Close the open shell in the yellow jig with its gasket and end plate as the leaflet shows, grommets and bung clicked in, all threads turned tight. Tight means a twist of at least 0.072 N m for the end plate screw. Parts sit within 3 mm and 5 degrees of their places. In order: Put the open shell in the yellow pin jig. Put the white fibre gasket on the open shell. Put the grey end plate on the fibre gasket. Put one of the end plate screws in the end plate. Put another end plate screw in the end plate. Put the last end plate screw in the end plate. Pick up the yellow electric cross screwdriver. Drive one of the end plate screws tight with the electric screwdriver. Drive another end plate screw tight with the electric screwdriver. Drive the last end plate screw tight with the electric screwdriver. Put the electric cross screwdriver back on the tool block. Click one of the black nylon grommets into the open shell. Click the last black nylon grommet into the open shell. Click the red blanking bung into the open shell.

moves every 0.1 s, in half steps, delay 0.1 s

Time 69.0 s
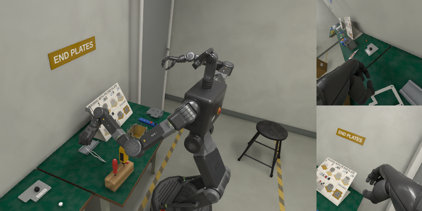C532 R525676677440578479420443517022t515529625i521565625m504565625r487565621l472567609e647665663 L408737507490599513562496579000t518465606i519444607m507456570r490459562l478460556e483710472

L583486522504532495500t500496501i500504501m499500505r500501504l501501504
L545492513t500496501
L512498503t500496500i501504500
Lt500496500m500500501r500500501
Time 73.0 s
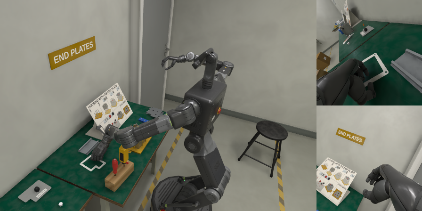C532 R525676677440578479420443517022t515529625i521565625m504565625r487565621l472567609e647665663 L417780516489599507552500585010t518471606i518435608m506456574r490460566l479461560e473694476

L501512498e497498505
L501506498500500500500e498496504
hold
hold
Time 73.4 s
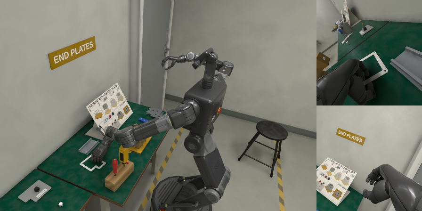C532 R525676677440578479420443517022t515529625i521565625m504565625r487565621l472567609e647665663 L417782516488599507553500585010t518471606i518435608m506456574r490460566l479461560e473695477

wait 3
Li500501499
L500502500t500497500i500503500
Lt500495500i500505500
L501500498
Li501505500
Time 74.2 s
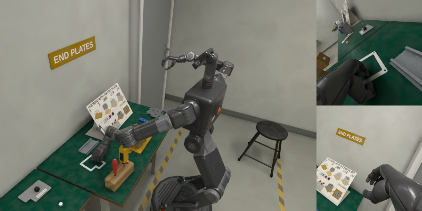C532 R525676677440577479420443517022t515529625i521565625m504565625r487565621l472567609e647665663 L417782516488599507553500585004t518467606i518439608m506457574r490460566l479461560e473695477

Li501505500
L499502497t500498500i501505500
Lt500498500i500505500
Lt500501499i500501499
L501502498t500499498i500502498m500500498r500500498l500500498
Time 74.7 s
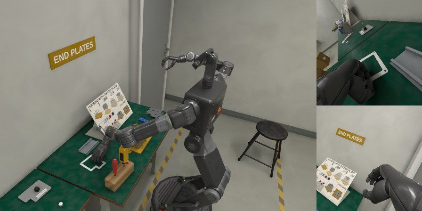C532 R525676677440577479420443517022t515529625i521565625m504565625r487565621l472567609e647665663 L417782516488599507553500585001t518466607i519443609m506457574r490460566l479461560e473695477

Lt500498498i500503498m500500497r500500497
Lm500500497r500500497l500500497
Lm500500497r500500497
hold
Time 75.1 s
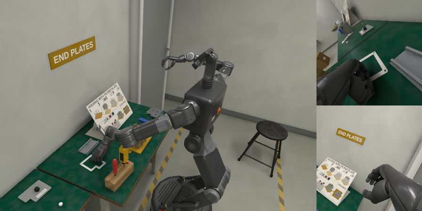C532 R525676677440578479420443517022t515529625i521565625m504565625r487565621l472567609e647665663 L417782516488599507553500585002t518466606i518442608m506456571r490460563l479461557e473695477

Lt500498499m500500498r500499498l500499498
L501496498
L501488498
L500482500
L500478500
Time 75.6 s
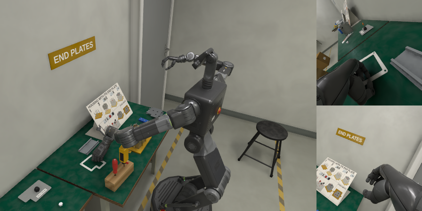C532 R525676677440578479420443517022t515529625i521565625m504565625r487565621l472567609e647665663 L417781516488599507553500585002t518466606i518443608m506456568r490459560l478460555e473694476

L500476500
L499476497
L501478498
L501480498
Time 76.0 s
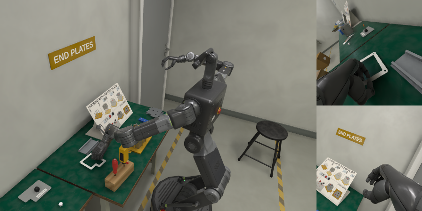C532 R525676677440578479420443517022t515529625i521565625m504565625r487565621l472567609e647665663 L417777516488599507553500585002t518466606i518443608m506456568r490459560l478460555e473692475

L500484500
hold
hold
hold
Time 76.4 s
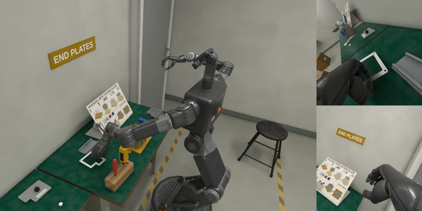C532 R525676677440578479420443517022t515529625i521565625m504565625r487565621l472567609e647665663 L417774516488599507553500585002t518466606i518443608m506456568r490459560l478460555e473692474

L499486506500506500500
L497470516500514500500
L494450530500520500500
L497442538500524500500
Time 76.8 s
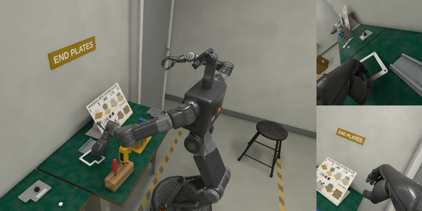C532 R525676677440578479420443517022t515529625i521565625m504565625r487565621l472567609e647665663 L417769519489599508559500580002t518466606i518443608m506456568r490459560l478460555e473689473

L502436546500528500500e493468497
L507438546500530500500e493468497
L513440546500530500500e494474499
L519444547500528500500e496480500
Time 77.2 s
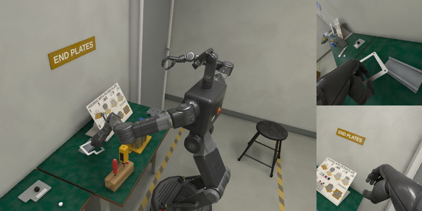C532 R525676677440578479420443517022t515529625i521565625m504565625r487565621l472567609e647665663 L417758528490599510573500569002t518466606i518443608m506456568r490459560l478460555e471685473

L526446551501528503500e496478500
L534452550500528500500
L541456549500528500500
L546460547500528500500
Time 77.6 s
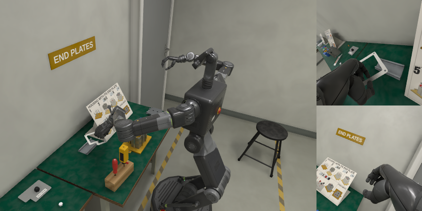C532 R525676677440578479420443517022t515529625i521565625m504565625r487565621l472567609e647665663 L423748538492599511585501553002t518466606i518443608m506456568r490459560l478460555e471680473

L551468545500528500500
L557472543500530500500
L562476541500530500500e497490501
L567482537500528500500e496488503
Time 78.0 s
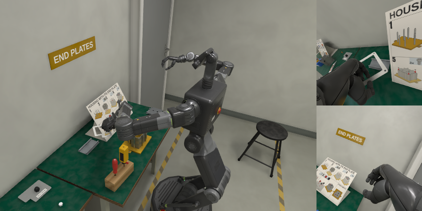C532 R525676677440578479420443517022t515529625i521565625m504565625r487565621l472567609e647665663 L434742548494599512594502535001t518466606i518443608m506456568r490459560l478460555e470679473

L568488533500528500500
L570492530500528500500
L572498526500528500500
L574502522500528500500
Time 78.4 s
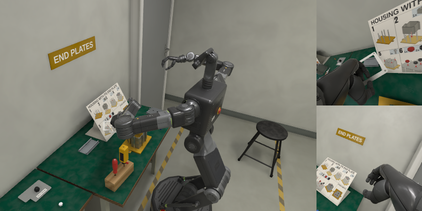C532 R525676677440578479420443517022t515529625i521565625m504565625r487565621l472567609e647665663 L450739556496599513599502513001t518466606i518443608m506456568r490459560l478460555e470678475

L576506517501530498500
L575508514501530498500
L576512508500528500500e500506504
L575514505502528501500e501508503
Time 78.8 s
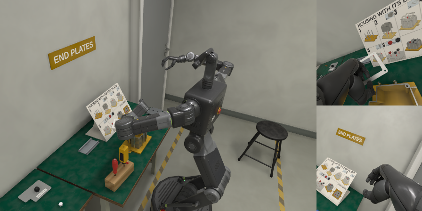C532 R525676677440577479420443517022t515529625i521565625m504565625r487565621l472567609e647665663 L463741559499599514600502495001t518466606i518443608m506456568r490459560l478460555e470679475

L574516503502528501500e500508500
L574520498500530500500
L575522492500530500500
L571524488500528500500
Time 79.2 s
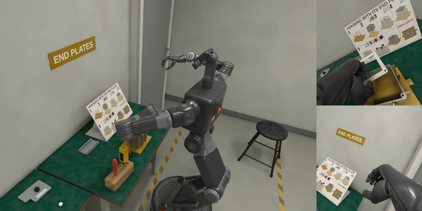C532 R525676677440577479420443518022t515529625i521565625m504565625r487565621l472567609e647665663 L481745560501599514596503473001t518466606i518443608m506456568r490459560l478460555e470683476

L557520488501522498500
L540516491501516498500
L521508494
hold
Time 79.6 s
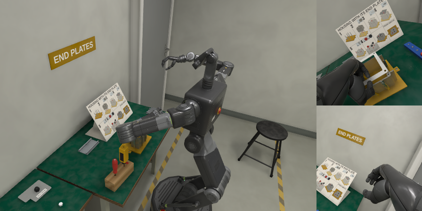C532 R525676677440577479420443517022t515529625i521565625m504565625r487565621l472567609e647665663 L490749558503599514592503461001t518466606i518443608m506456568r490459560l478460555e471686475

L498498499500500500500
hold
hold
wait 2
L497500496
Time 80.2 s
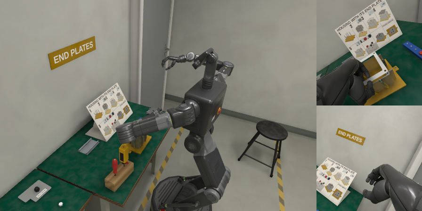C532 R525676677440577479420443517022t515529625i521565625m504565625r487565621l472567609e647665663 L490749558503599514592503461001t518466606i518443608m506456568r490459560l478460555e471686475

hold
hold
hold
L499506502499500502500
L499512506
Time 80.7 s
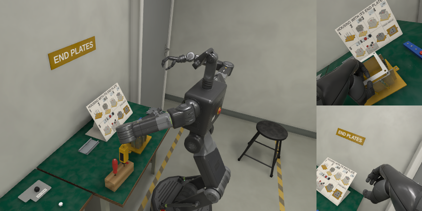C532 R525676677440577479420443517022t515529625i521565625m504565625r487565621l472567609e647665663 L489749558503599514592503461001t518466606i518443608m506456568r490459560l478460555e471686474

L500518504501502503500
L499520502e499504506
L499518497e500502504
L499512497e502504505
